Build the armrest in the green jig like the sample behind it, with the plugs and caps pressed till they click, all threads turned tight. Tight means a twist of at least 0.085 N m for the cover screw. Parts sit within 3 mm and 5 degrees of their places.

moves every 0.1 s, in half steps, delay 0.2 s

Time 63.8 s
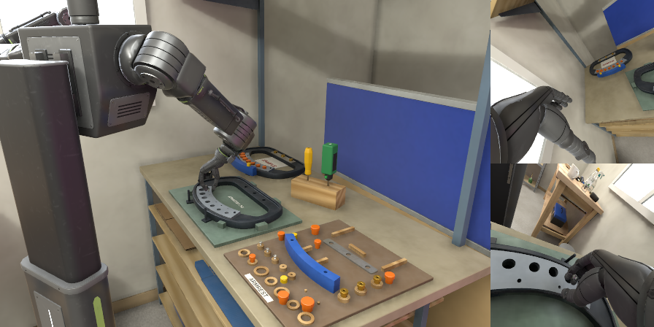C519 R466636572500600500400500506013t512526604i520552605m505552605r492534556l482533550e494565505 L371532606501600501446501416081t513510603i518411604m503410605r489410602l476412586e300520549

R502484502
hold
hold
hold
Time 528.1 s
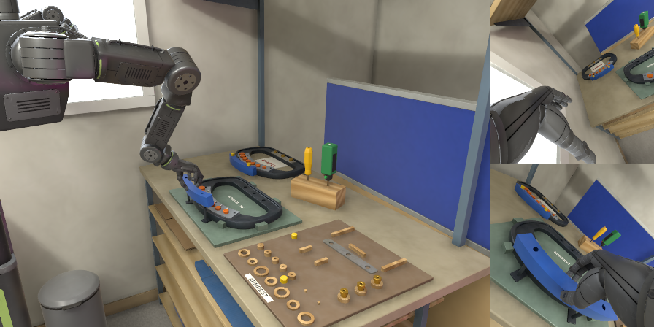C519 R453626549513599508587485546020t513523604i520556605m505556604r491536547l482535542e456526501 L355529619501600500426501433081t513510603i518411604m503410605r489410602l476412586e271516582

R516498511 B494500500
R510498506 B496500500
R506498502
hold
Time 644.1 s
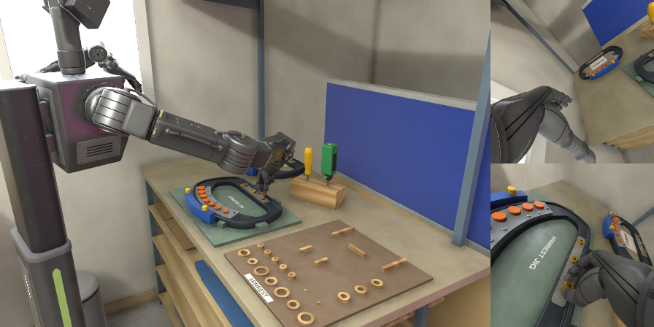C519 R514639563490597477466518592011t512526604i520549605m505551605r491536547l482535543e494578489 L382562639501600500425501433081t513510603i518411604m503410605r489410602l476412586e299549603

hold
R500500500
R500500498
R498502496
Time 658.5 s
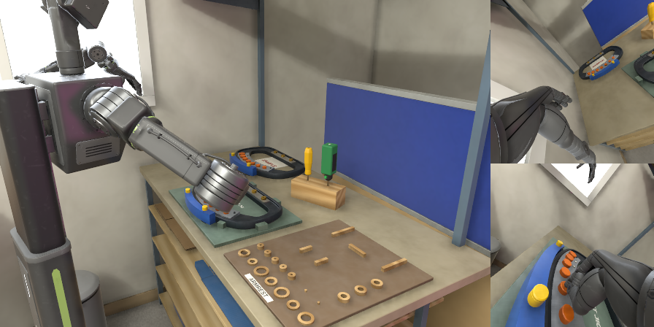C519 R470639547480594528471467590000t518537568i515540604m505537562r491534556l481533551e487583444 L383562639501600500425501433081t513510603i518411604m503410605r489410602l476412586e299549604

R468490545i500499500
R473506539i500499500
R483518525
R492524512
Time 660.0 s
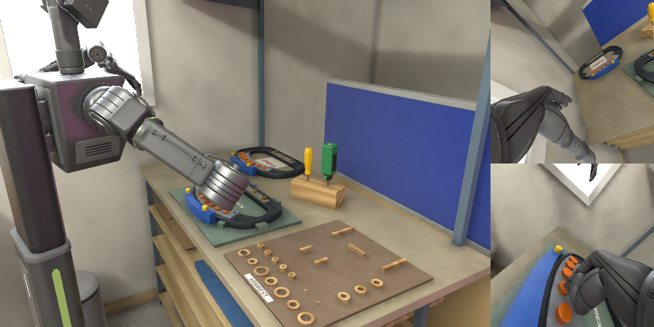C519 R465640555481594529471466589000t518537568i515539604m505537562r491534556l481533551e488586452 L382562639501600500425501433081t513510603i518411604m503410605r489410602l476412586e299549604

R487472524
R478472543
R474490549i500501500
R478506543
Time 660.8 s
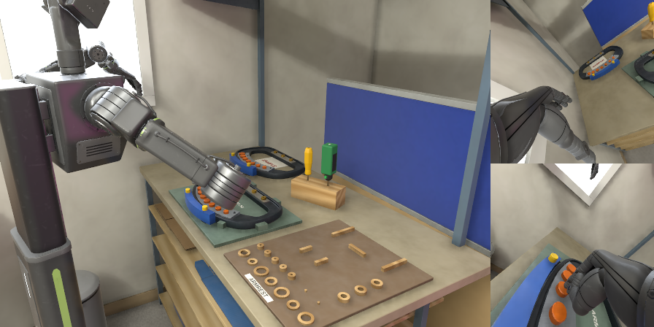C519 R461639563480594528470467590000t518537568i515538604m505537562r491534556l481533551e488589459 L382562639501600500425501433081t513510603i518411604m503410605r489410602l476412586e299549603

R500522498i500502501
Ri500502501
hold
hold
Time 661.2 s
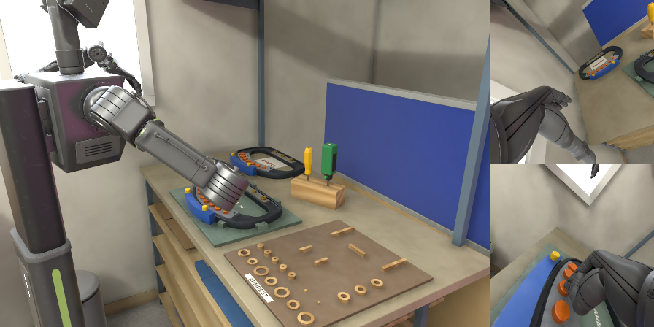C519 R462640564481594529471466589000t518537567i515538604m505537562r491534556l481533551e488590459 L382562639501600501425501433081t513510603i518411604m503410605r489410602l476412586e299549604

R498498500i499503501
R496480504
R491474526i499503501
R484472547i499503501
R482488551i500501500
R484506543i500499500
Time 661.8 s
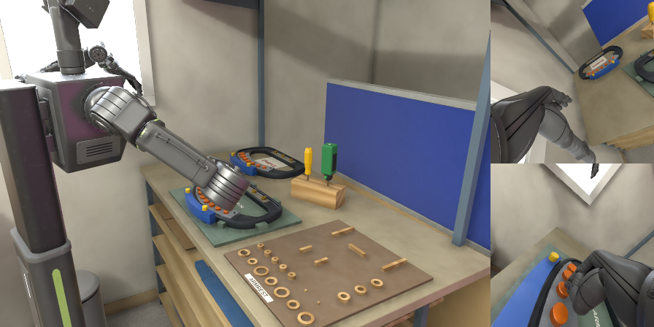C519 R461637567480594528471467590000t518537568i514541605m505537562r491534556l481533551e488590462 L383562639501600500425501433081t513510603i518411604m503410605r489410602l476412586e299549604

R491518528
R495524514
R498526504
R500526498
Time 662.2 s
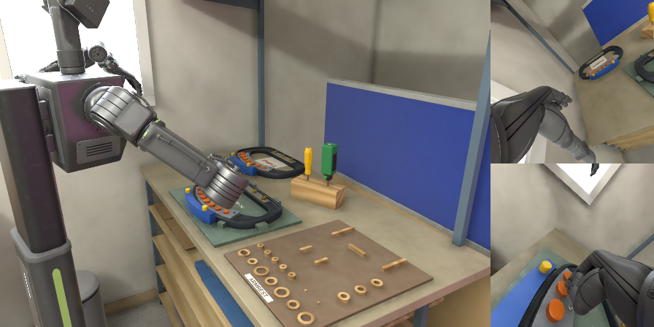C519 R459639573480594528470467590000t518537568i514541605m505537562r491534556l481533551e487593468 L382562639501600500425501433081t513510603i518411604m503410605r489410602l476412586e299549603

R500522496
hold
hold
hold
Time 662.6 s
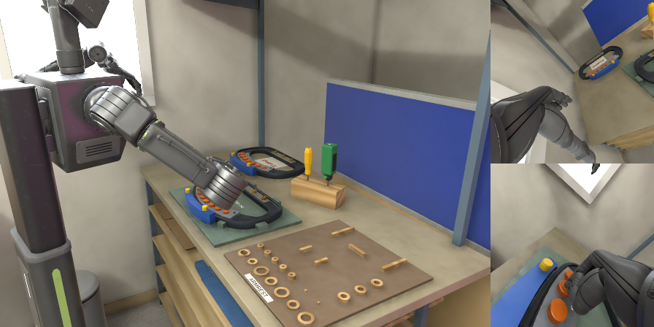C519 R459640573481594529471466589000t518537568i514540605m505537562r491534556l481533551e486593468 L382562639501600501425501433081t513510603i518411604m503410605r489410602l476412586e299549603

R500498498
R498480504
R495472526
R492472548e504498548
R490488554
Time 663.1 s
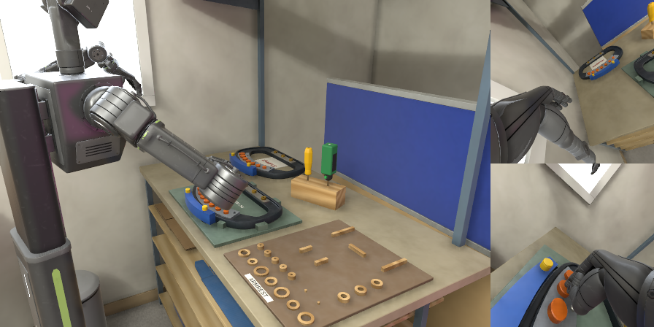C519 R459639574480594528471467590000t518537568i514540605m505537562r491534556l481533551e487593469 L383562639501600500425501433081t513510603i518411604m503410605r489410602l476412586e299549604

R490508544
R493518528
R497524514
R500526504
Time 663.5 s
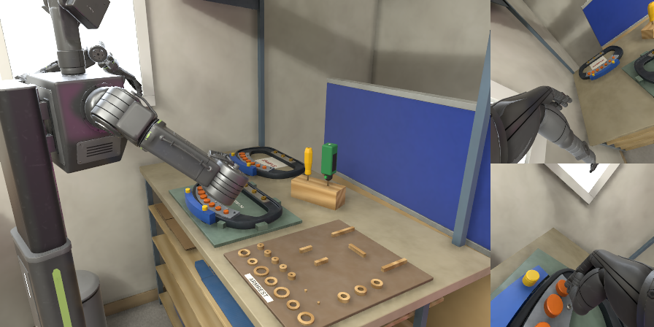C519 R457638581480594528470467590000t518537568i514540605m505537562r491534556l481533551e486594476 L382562639501600500425501433081t513510603i518411604m503410605r489410602l476412586e299549604

R500524498
R500522496
hold
hold
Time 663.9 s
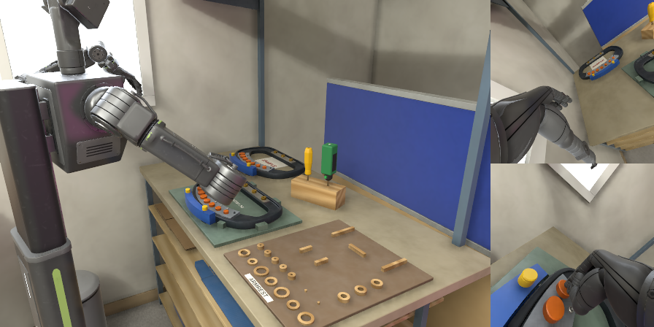C519 R457640582481594529471466589000t518537568i514541605m505537562r491534556l481533551e486595477 L382562639501600501425501433081t513510603i518411604m503410605r489410602l476412586e299549604

hold
hold
R498496498
R496474498
R490458500492500496500
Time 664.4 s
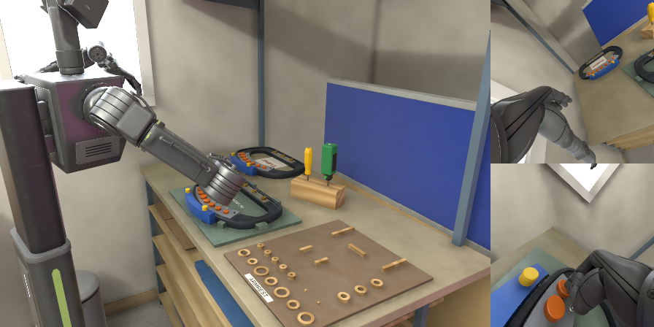C519 R457640582480594530471466589000t518537568i514540605m505537562r491534556l481533551e486595477 L382562639501600500425501433081t513510603i518411604m503410605r489410602l476412586e299549604

R480448503486500491500
R470456503475502483500
R462466505467502477500
R458476506461502473500
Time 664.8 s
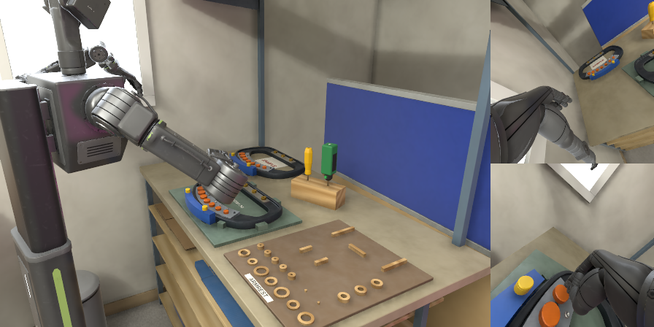C519 R456635583483595525470471591000t518537568i514540605m505537562r491534556l481533551e487593479 L383562639501600500425501433081t513510603i518411604m503410605r489410602l476412586e299549604

R456482504461504473500
R450486490471502479500
R449488472
R462490453498500498500
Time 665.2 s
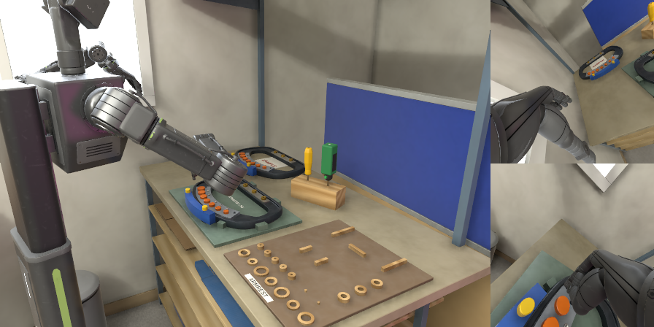C519 R450632583496600506468494595000t518537568i514540605m505537562r491534556l481533551e486591490 L382562639501600500425501433081t513510603i518411604m503410605r489410602l476412586e299549604

R480492439512500508500
R502494436525500517500
R514498438535498523500
R518506447539496527500
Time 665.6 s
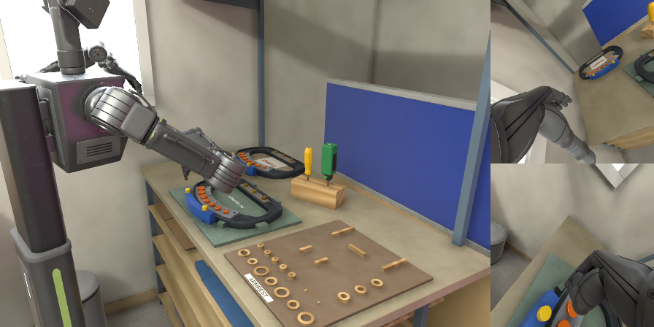C519 R444630577498600504469495595000t518537568i514540605m505537562r491534556l481533551e486593483 L382562639501600500425501433081t513510603i518411604m503410605r489410602l476412586e299549604

R518514457539496527500
R513514470529498519500
hold
hold
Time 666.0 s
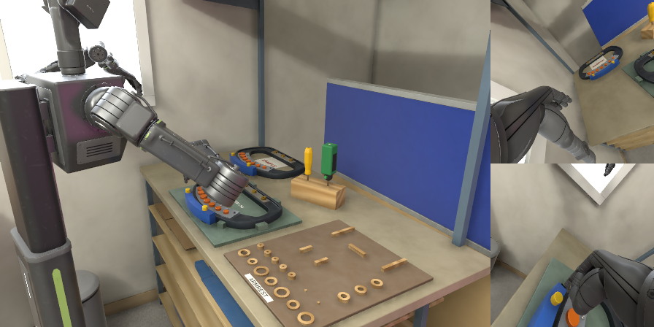C519 R446631569484596523469473591000t518537568i514540605m505537562r491534556l481533551e487593467 L382562639501600500425501433081t513510603i518411604m503410605r489410602l476412586e299549603

hold
R500500498502500502500
hold
hold
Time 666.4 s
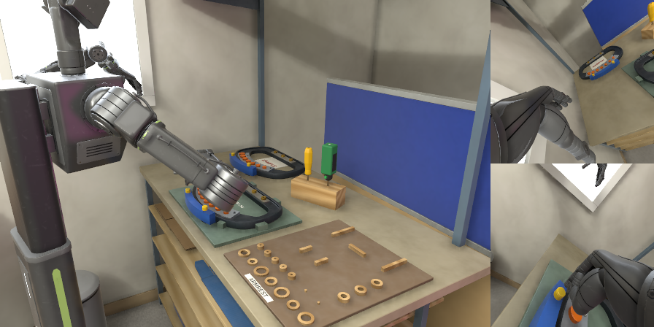C519 R447632569481594528470467590000t518537568i514540605m505537562r491534556l481533551e487593465 L382562639501600500425501433081t513510603i518411604m503410605r489410602l476412586e299549604

R500498498500500500500
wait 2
R498510496
R500522494
R500530494
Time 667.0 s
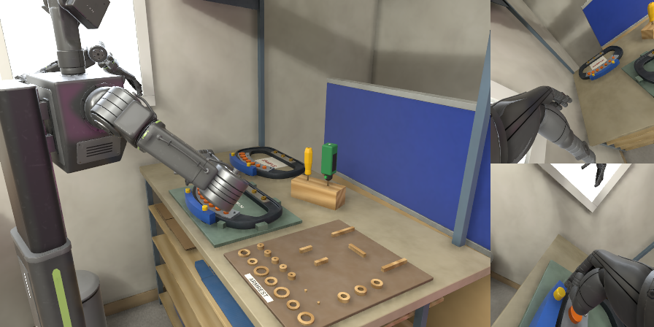C519 R447632569481594528470467590000t518537568i514540605m505537562r491534556l481533551e487593465 L382562639501600500425501433081t513510603i518411604m503410605r489410602l476412586e299549604

R500530496
R500526498
R500526496
R500526496
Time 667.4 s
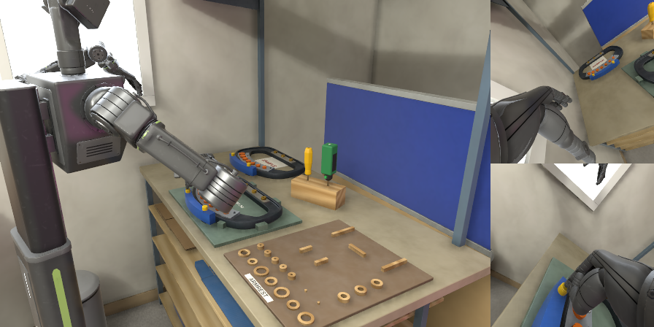C519 R447635568480594529470466589000t518537568i514541605m505537562r491534556l481533551e486594465 L382562639501600500425501433081t513510603i518411604m503410605r489410602l476412586e299549604

hold
hold
Ri500498499
hold
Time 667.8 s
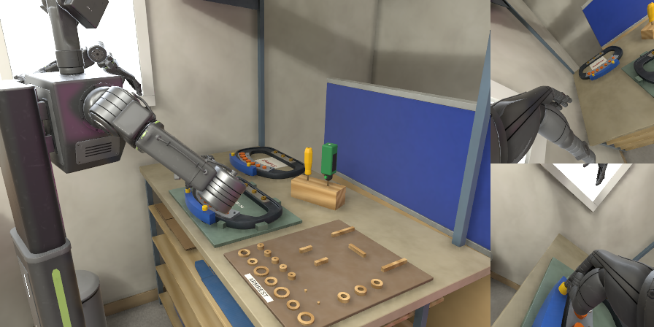C519 R447635568480593530470465589000t518537568i514542605m505537562r491534556l481533551e486594465 L382562639501600501425501433081t513510603i518411604m503410605r489410602l476412586e299549604

Ri501497499
Ri501495498
hold
R500526498i501494498
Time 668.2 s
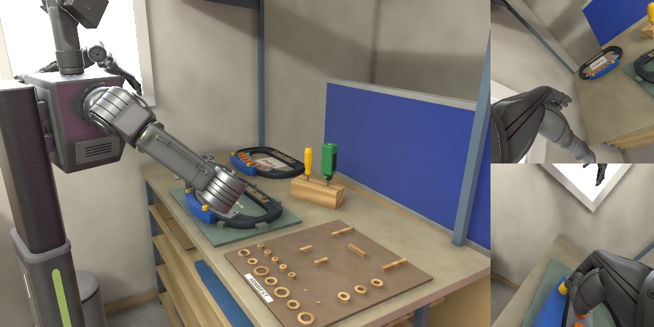C519 R447635568480593530470465589000t518537568i514542605m505537562r491534556l481533551e486594465 L382562639501600501425501433081t513510603i518411604m503410605r489410602l476412586e299549604

R500528498
R500530496
R502530498i500496499
hold
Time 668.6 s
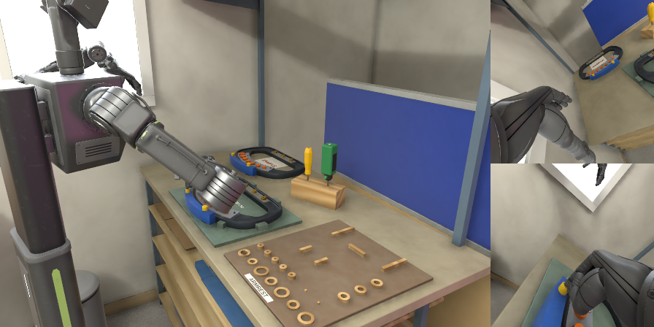C519 R447635568480593530470465589000t518537568i515541605m505537562r491534556l481533551e486594465 L382562639501600501425501433081t513510603i518411604m503410605r489410602l476412586e299549604

R500530500
R498528500i500498499
R498528496
R498528494
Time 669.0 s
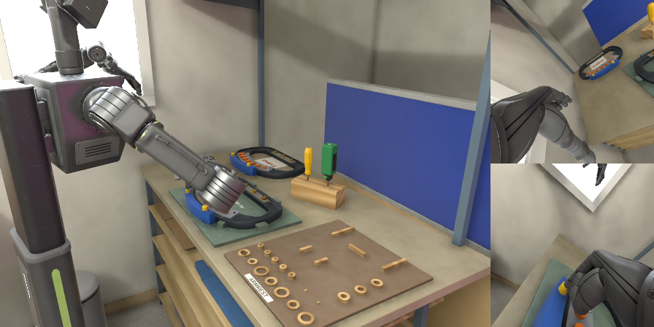C519 R447636569480593530470465589000t518537567i515540604m505537562r491534556l481533551e486594465 L382562639501600501425501433081t513510603i518411604m503410605r489410602l476412586e299549604

R500528492
R504528494
R504528496
R504528500i500499500
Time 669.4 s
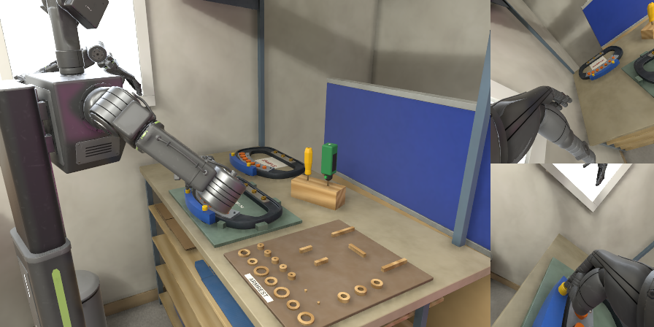C519 R447636568480593530470465589000t518537568i514540604m505537562r491534556l481533551e486594465 L382562639501600500425501433081t513510603i518411604m503410605r489410602l476412586e299549604

R502528498
hold
R500528498
hold
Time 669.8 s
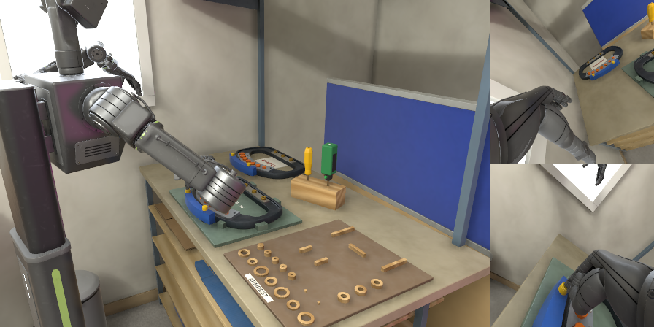C519 R447636568480593530470465589000t518537568i514541605m505537562r491534556l481533551e486594465 L382562639501600501425501433081t513510603i518411604m503410605r489410602l476412586e299549604

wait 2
R502508496
R502492492494500498500
R507480486484502491500i501496499e512484502
R511474478475502483500i501495498
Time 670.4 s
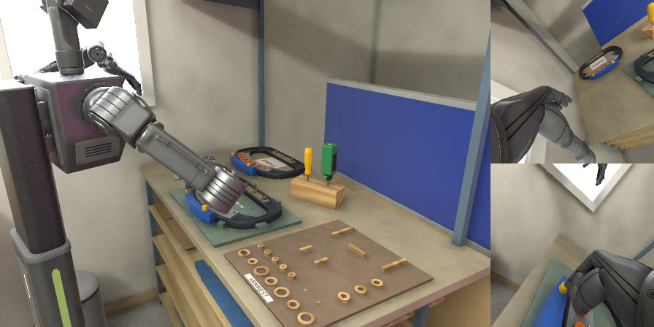C519 R447635568481594529470467589000t518537568i514542605m505537562r491534556l481533551e486594464 L382562639501600500425501433081t513510603i518411604m503410605r489410602l476412586e299549604

R513470468467502477500i501496498
R515474461463502475500i500501500
R520480457463502475500
R524486451467502479500
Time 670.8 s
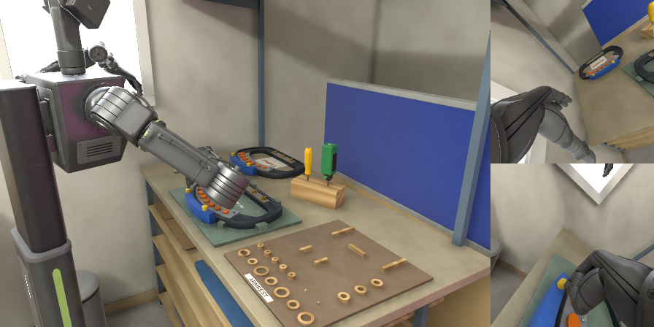C519 R449632564490598515469482593000t518537568i515537603m505537562r491534556l481533551e488590466 L382562639501600500425501433081t513510603i518411604m503410605r489410602l476412586e299549604

R532490437477502485500
R539490421
R546492408
R548494402
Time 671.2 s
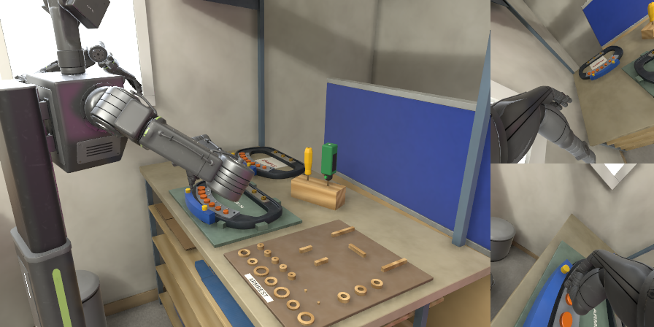C519 R454630555499600501469499595000t518537568i515540604m505537562r491534556l481533551e491586464 L382562639501600500425501433081t513510603i518411604m503410605r489410602l476412586e299549604

R545498410508498506500
R539500421516498513500
R535502431527498519500
R530502437535498523500
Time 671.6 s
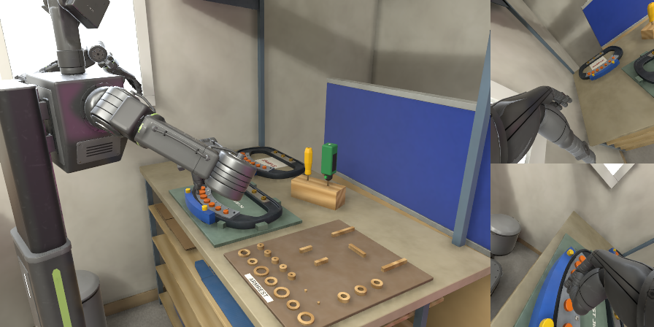C519 R461630541498600503468496595000t518537568i515540604m505537562r491534556l481533551e491578447 L382562639501600500425501433081t513510603i518411604m503410605r489410602l476412586e299549603

R528510445539498525500
R526514457537500523500
R521516473527502517500
hold
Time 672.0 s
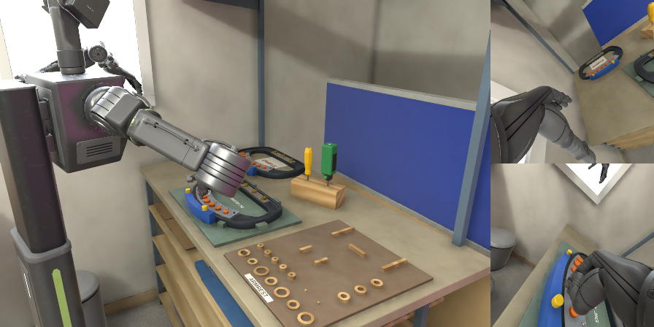C519 R464630533484596521468474591000t518537568i515540604m505537562r491534556l481533551e488569434 L382562639501600500425501433081t513510603i518411604m503410605r489410602l476412586e299549604

hold
hold
hold
hold
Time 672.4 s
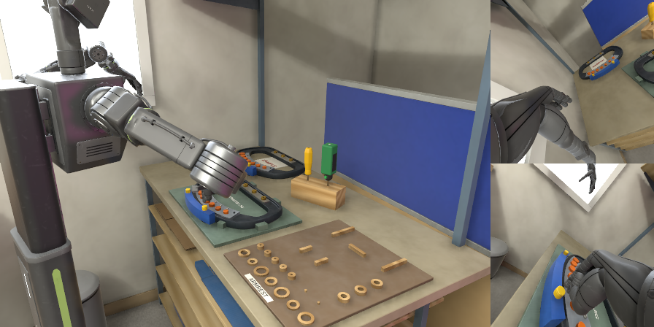C519 R466632532481594528471467590000t518537568i515540604m505537562r491534556l481533551e487569432 L383562639501600500425501433081t513510603i518411604m503410605r489410602l476412586e299549604

R498512498
R498524500
R498530500
R498530500
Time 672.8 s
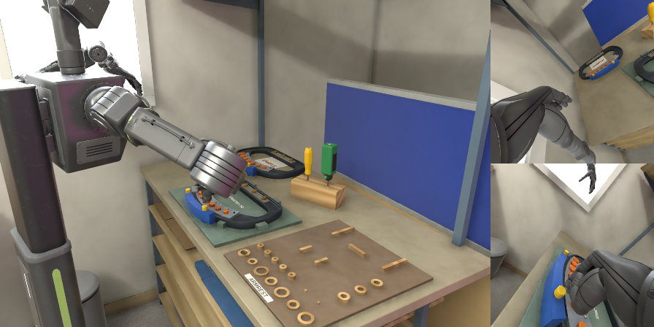C519 R466634532480594528471467590000t518537568i515540604m505537562r491534556l481533551e487570432 L382562639501600500425501433081t513510603i518411604m503410605r489410602l476412586e299549604

R498528500
R498528498i499503501
R498530496
hold
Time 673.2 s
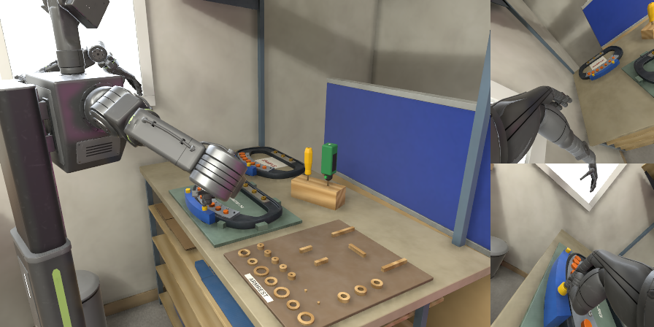C519 R466635532481594529471466589000t518537568i515539604m505537562r491534556l481533551e486571433 L382562639501600500425501433081t513510603i518411604m503410605r489410602l476412586e299549604

hold
Ri499503501
R500528500
hold
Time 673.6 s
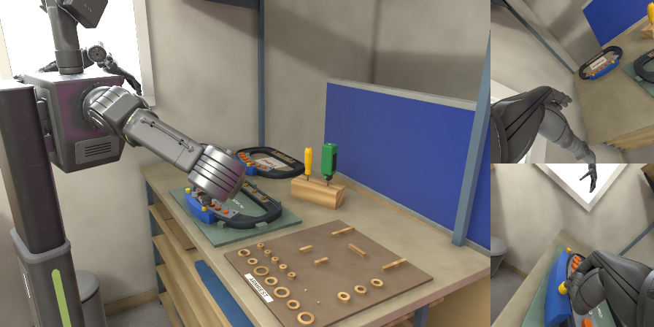C519 R466635532481594530471466589000t518537568i514542605m505537562r491534556l481533551e486571432 L382562639501600501425501433081t513510603i518411604m503410605r489410602l476412586e299549604

R500524500i500501500
R500504500
R500478500
R500444500i501496499
R500408500
R498390498i500499500
